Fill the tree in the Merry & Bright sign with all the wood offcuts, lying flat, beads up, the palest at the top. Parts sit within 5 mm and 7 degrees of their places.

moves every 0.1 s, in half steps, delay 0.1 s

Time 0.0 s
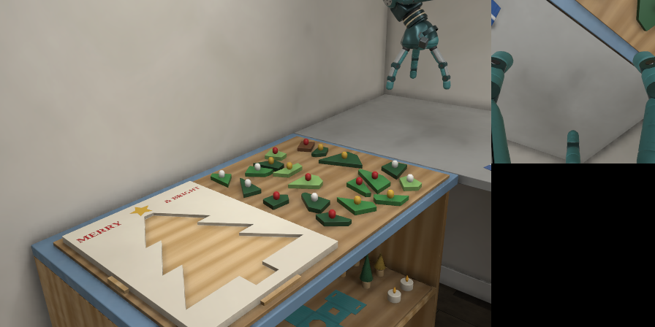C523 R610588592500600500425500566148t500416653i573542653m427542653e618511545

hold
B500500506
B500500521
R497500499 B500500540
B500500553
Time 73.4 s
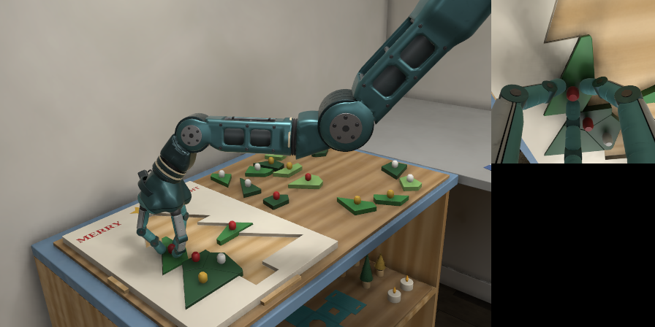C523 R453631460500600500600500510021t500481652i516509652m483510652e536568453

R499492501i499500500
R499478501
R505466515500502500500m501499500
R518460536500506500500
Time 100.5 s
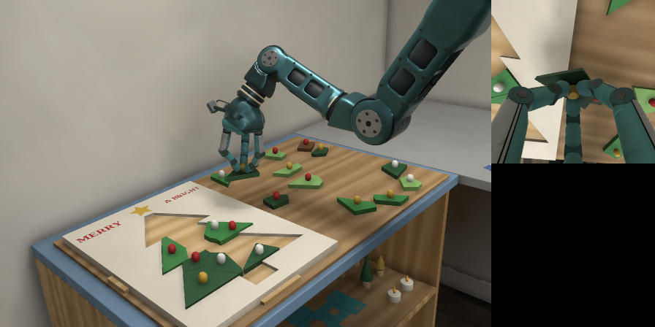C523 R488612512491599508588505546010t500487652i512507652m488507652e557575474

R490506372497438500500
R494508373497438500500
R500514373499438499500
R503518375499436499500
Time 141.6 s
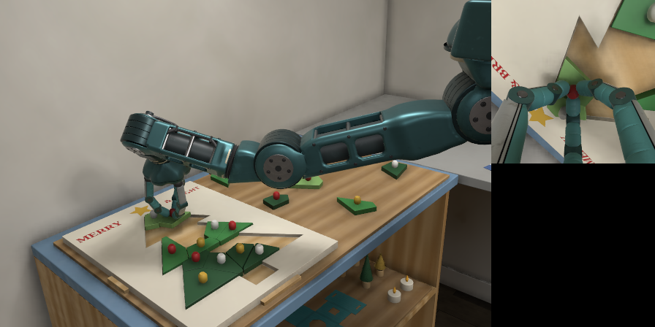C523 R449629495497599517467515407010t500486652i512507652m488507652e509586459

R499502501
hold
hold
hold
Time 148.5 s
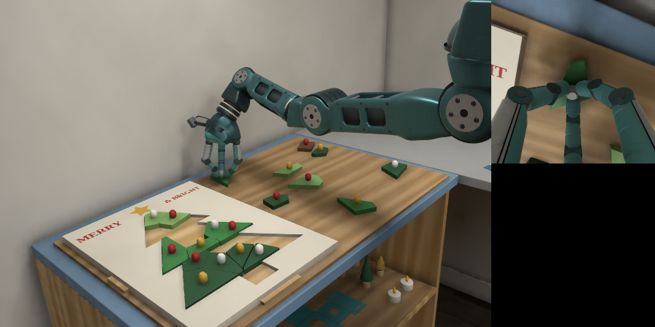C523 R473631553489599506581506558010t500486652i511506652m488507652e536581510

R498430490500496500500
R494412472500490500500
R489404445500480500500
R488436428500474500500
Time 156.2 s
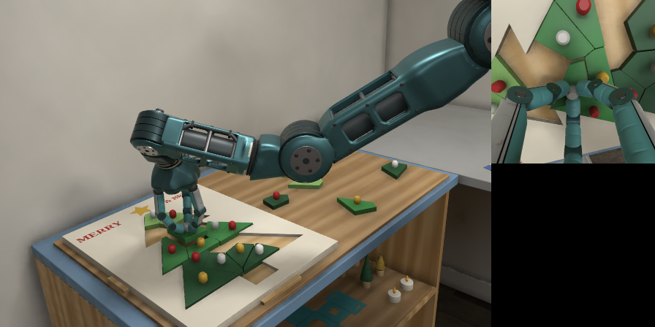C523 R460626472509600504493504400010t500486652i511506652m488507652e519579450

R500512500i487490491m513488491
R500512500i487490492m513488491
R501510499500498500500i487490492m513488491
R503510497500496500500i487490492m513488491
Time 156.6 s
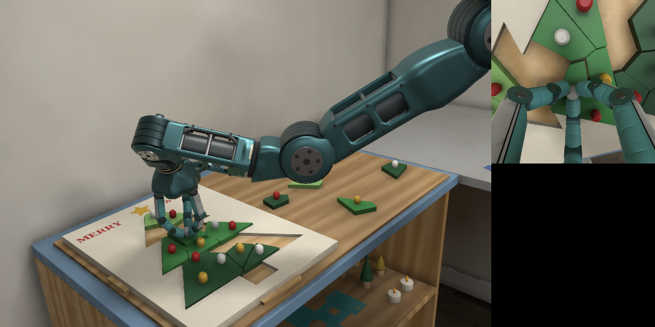C523 R460628472508600503492504400010t500486652i511506652m488507652e519580450

R503510497i487490492m513488491
R501506499500498500500i487490492m513488491
Ri487490492m513488491
Ri487490492m513488491
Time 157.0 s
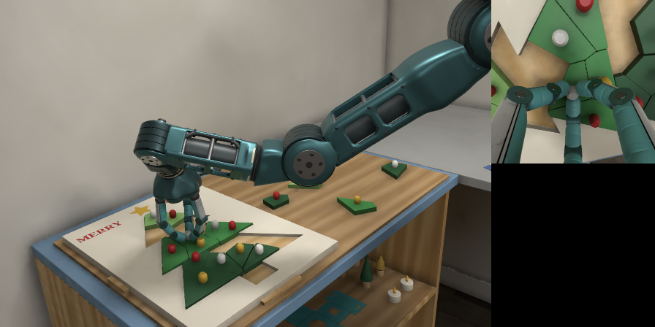C523 R460630472508600503495504400010t500486652i511506652m488507652e520581449

Ri487490492m513488491
R500502500t500511495i488491493m512489492
Rt500505498i495496497m505495497
Rt500499500i501500500m499500500
Rt500499500
Rt500498500i501501500m499501500
Rt500498500i502501500m498501500
Rt500496500i503502500m497502500
Rt500497500m496502500
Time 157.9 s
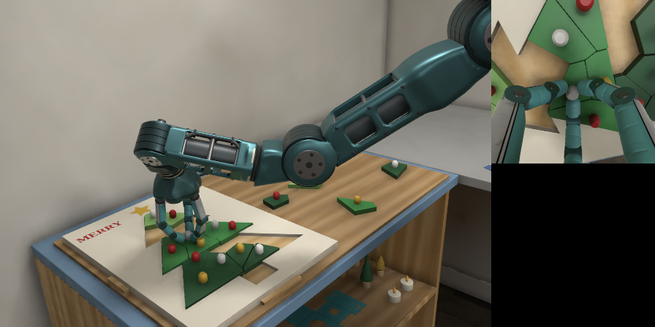C523 R460630472508600503495504400015t500483652i513508652m486508652e520581449

Rt500499500
Rm497502500
hold
R500490500
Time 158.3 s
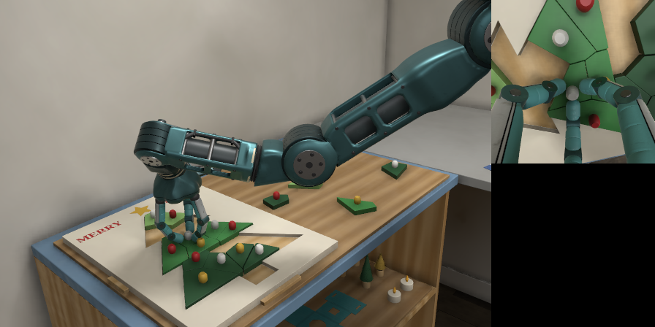C523 R460630472508600503495504400021t500481652i516509653m483510651e520581449

R501476501
R513462512501502501500i502501500
R530456532501504501500t500499500m500500501
R551462560500506503500i502501500
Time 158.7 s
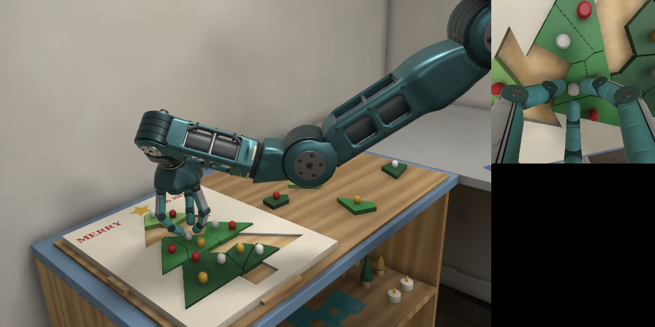C523 R462625474508600504494504400023t500481652i516509653m482511652e520582450

R566472585502508507500
R577482599503510508500
R583486601504510507500
R586490598504512504500
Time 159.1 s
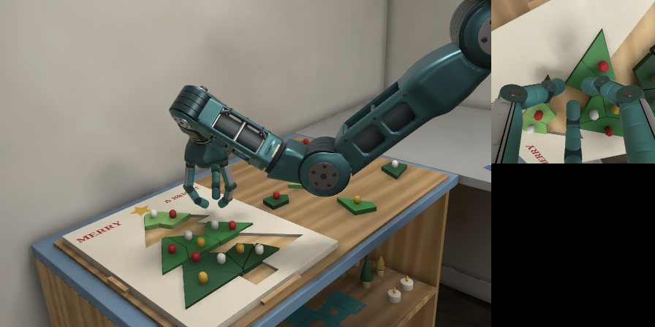C523 R476619491503600504488505401024t500480652i518510653m482511653e528591457

R587494594503514503500t500499501
R590496591501514501500
R594498590500516500500
R597502587497516500500
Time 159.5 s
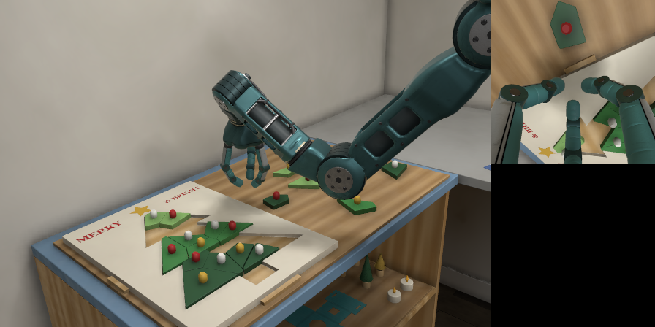C523 R494618511501600506478506403025t500479653i518510653m482511653e539597467

R598506585497518500500
R600510584496518499500
R600512581494518500500
R588514573496516502500
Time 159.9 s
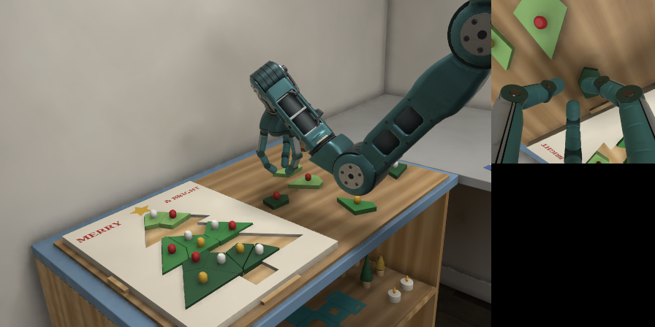C523 R512619526501600503467503406025t500479653i518510653m482511653e549601476

R572518563497514500500
R549518544500510500500
R529518528500506500500
R513512512
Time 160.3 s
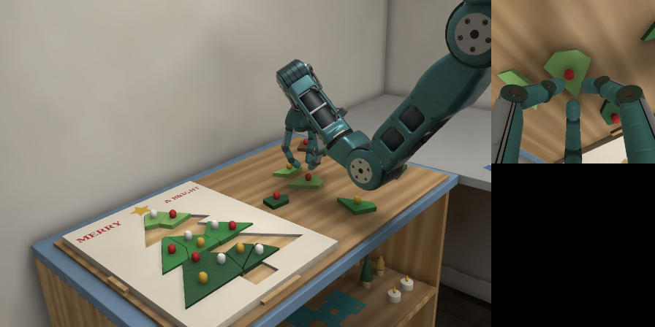C523 R528623539500600500458500409025t500479653i518510653m482510653e557602483

hold
hold
R499512499
R497526500
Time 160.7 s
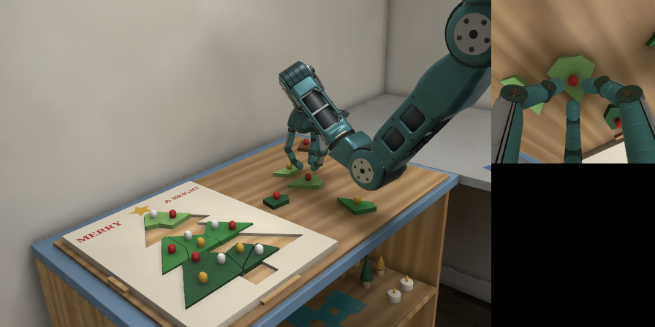C523 R529624541500600500457500410025t500479653i518510653m482510653e558602483

R499534499
R499532499501500501500
R500524500
R500516500
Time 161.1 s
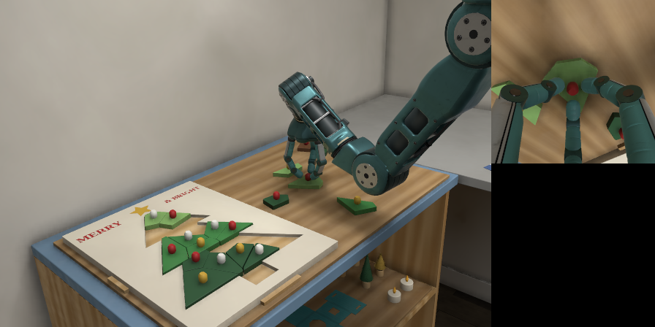C523 R529630541500600500457500410025t500479653i518510653m482510653e559604481

R500508500
hold
hold
R500500500t500504500i497498500m503498500
Rt500506500i495497500m505497500
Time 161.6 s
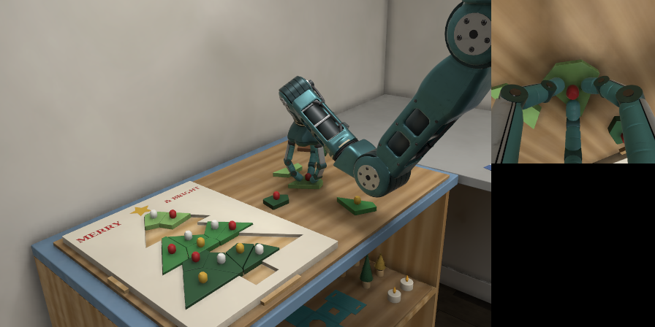C523 R529632541500600500457500410025t500479653i518510653m482510653e560605480

Rt500506500
Rt500506500i495497500m505497500
Rt500506500i495497500m505497500
Rt500502499i498499499m502499499
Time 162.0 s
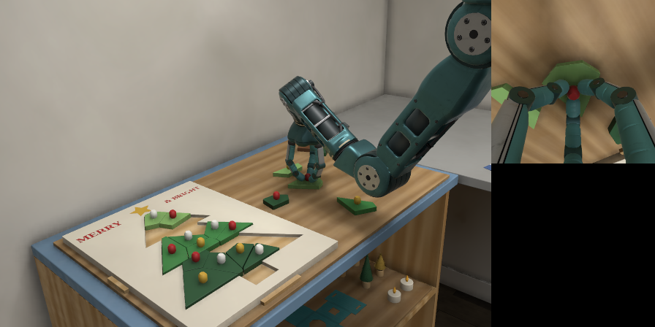C523 R529632541500600501457500410013t500486653i513508653m487508653e560605480

Rt500506496i492496495m507496495
Rt500511493i486492491m513492491
R500498500t500514492i483490489m517490489
R500486500m516491491
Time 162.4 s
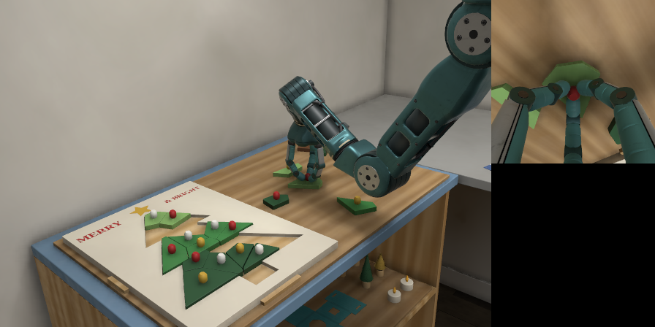C523 R529632541500600500457500410011t500487652i512507652m488507652e560605480

R499468499t500513494
R487448493500496500500
R471436484500490500500
R440440465500480500500
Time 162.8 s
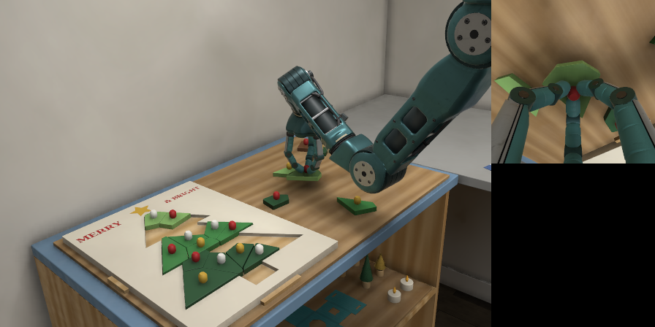C523 R527625540500600501459500409010t500487652i512507652m488507652e558603482

R411452445500472500500
R395466433500466500500
R392476430500466500500
R391484429500466500500
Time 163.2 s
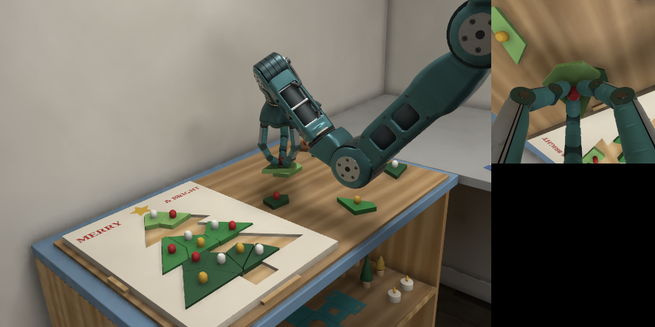C523 R509615529500600501478501402010t500487652i512507652m488507652e548599480

R391486429500466500500
R392490428499464501500
R394496426499464501500
R394500426499466501500
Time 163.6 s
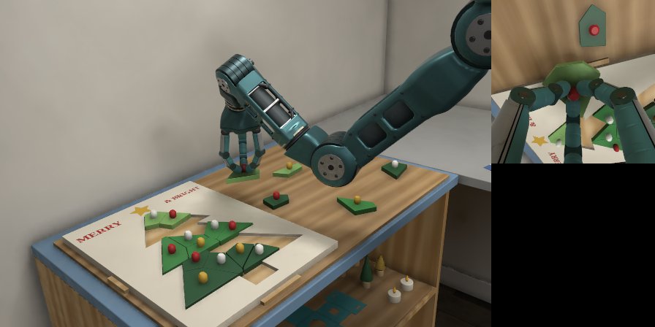C523 R487613514500600501503501400010t500487652i512507652m488507652e537594473

R394502426499466501500
R394504423499466501500
R395508422501466501500
R398514422501468501500
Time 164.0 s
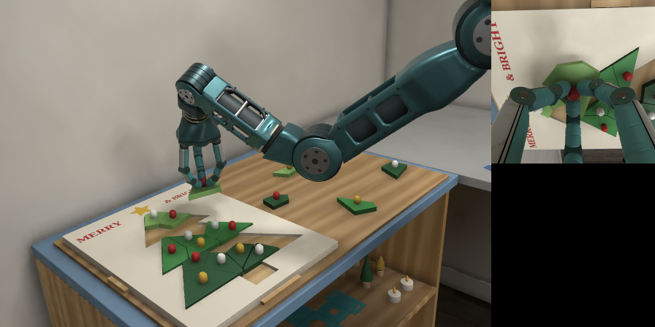C523 R464614498500600500528500404010t500487652i512507652m488507652e527587465

R402520426500468503500
R416528437499472501500
R437536451499480501500
R464536474500488503500
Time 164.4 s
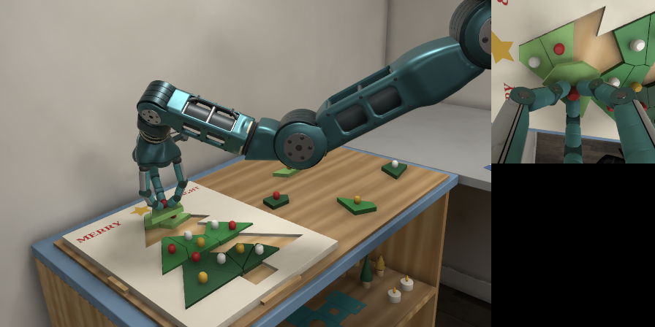C523 R446619483501600500548500412010t500487652i512507652m488507652e518577458

R487532493
R499518501
hold
hold
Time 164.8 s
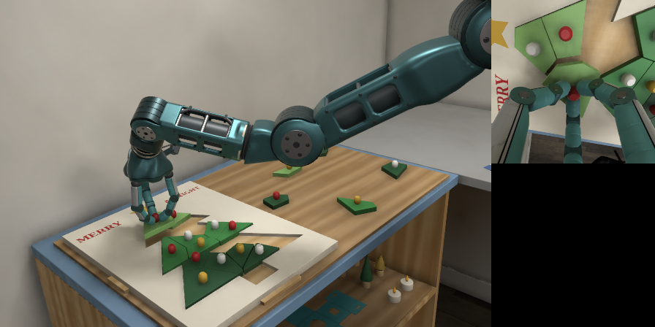C523 R442624481500600501551501414010t500487652i512507652m488507652e516575456

hold
R501502501
R501506501501502501500
R501510501503502503500
R500512500503502503500
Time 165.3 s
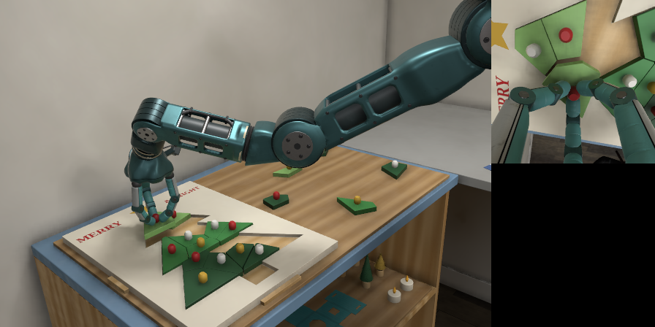C523 R442625481499600501550502413010t500487652i512507652m488507652e517575456

R500512500
R500510500
R500512500
R499512501
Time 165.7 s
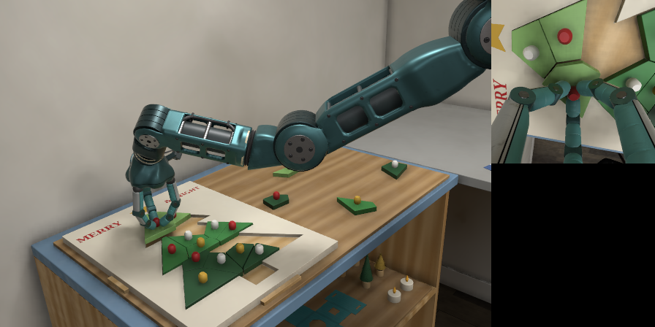C523 R442627481498600502549503413010t500487652i512507652m488507652e518577456

R500512500
R500510500
R500510500500498500500
R499508501
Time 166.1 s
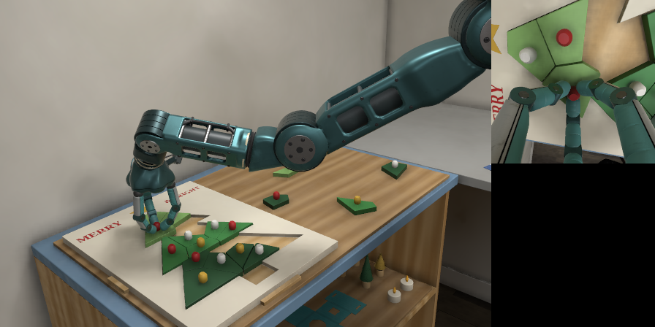C523 R442630481498600502549503413010t500487652i512507652m488507652e518577456

R500506500
R500502500
hold
hold
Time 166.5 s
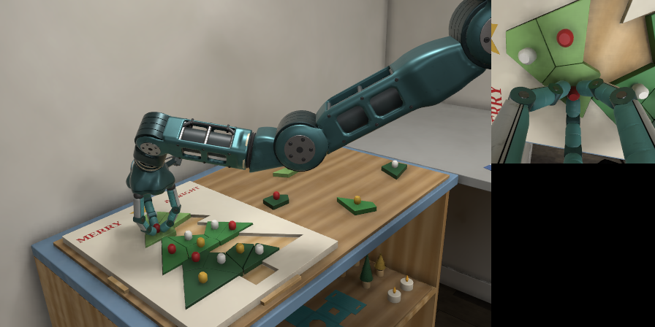C523 R442631481498600502550503414010t500487652i512507652m488507652e518577456

Rt500508496i490494495m510495495
Rt500501499i498499499m502499499
Rt500499500i501500500m499500500
Rt500499500i501501500m499501500
Rt500498500i502501500m498501500
Rt500498500i502501500m498501500
Rt500494500i505503500m495503500
Rt500495500i506504500m494503500
Ri506504500m494503500
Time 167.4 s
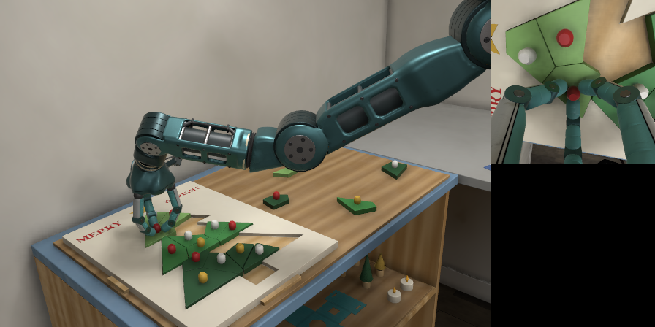C523 R442631481498600502550503413020t500481653i516509652m484509652e518577456

Ri505503501
R500496500m497502501
R500484500i503502501
R504470507500502500500t500502499i499500500m501500500
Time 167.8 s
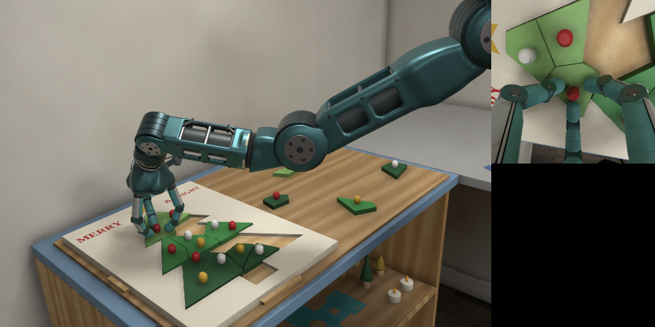C523 R442630481498600502550503414029t500479653i521512652m479512652e518577456

R520458525500508500500t500505497i493496497m506496497
R541460547500514500500t500499500i497498500m503498500
R562470571500522500500t500501500i498499499m503498499
R578480589499528499500t500504499i495497498m506497498
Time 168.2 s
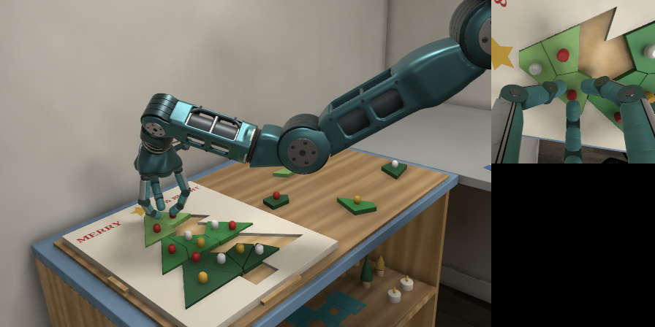C523 R448622488498600502544503410023t500481652i517510651m482510652e519579458

R586486596499532499500t500499501i501500501m499500501
R586490596499532499500t500497501
R587494594500532497500
R590496594500532497500
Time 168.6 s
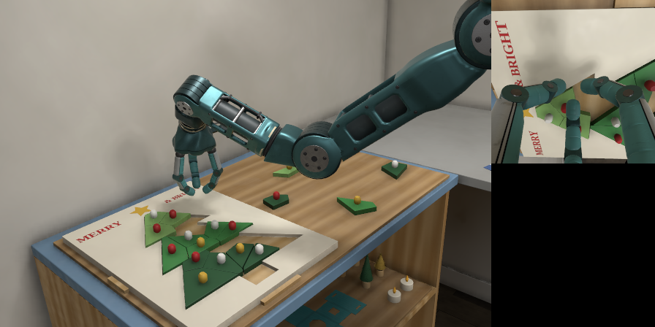C523 R465620507498600502523502403023t500480652i517510652m483510652e527586467

R590496594499534499500
R590498591499534499500
R590498591499534499500
R590502591501532499500
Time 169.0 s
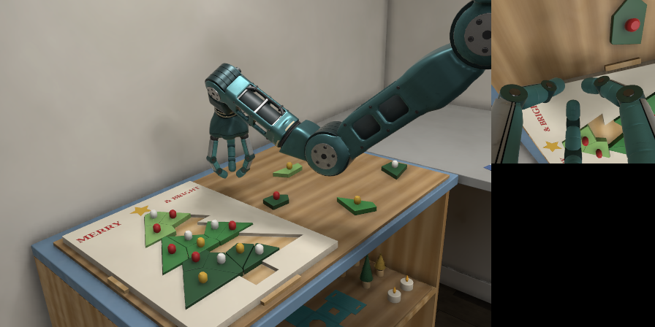C523 R482619524499600501502501400025t500479652i518510652m482510653e535590477

R590504591501534499500
R591506590499534499500
R590506588499534499500
R587510583500532500500
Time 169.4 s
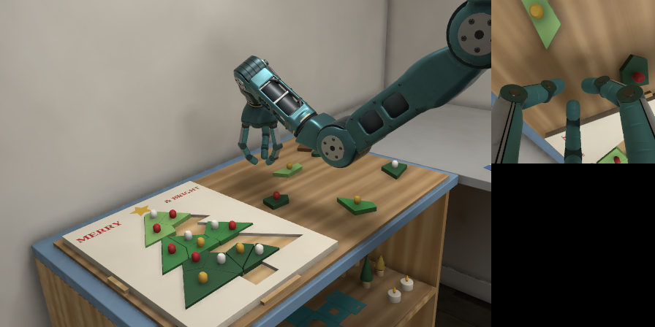C523 R503620545500600500475500403025t500479652i518510652m482510653e542590487

R574514570500528500500
R556516554500520500500
R533516535501512499500
R519514518501508499500
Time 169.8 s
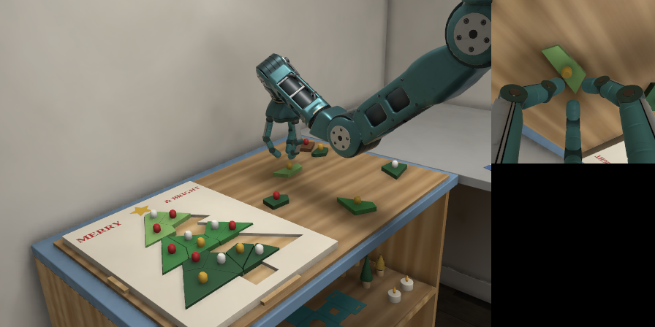C523 R516622558499600500459499409025t500479652i518510652m482510653e549589495

R507508507
hold
hold
hold
hold
